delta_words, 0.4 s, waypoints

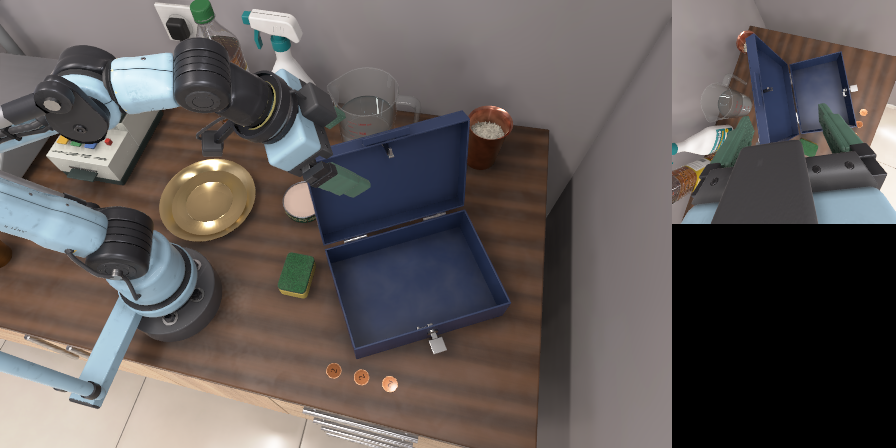R -28 453 358, 52 82 24, 27 11 -96, 94. Camera 755, -7 87 49, 100 8 0

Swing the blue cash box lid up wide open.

done
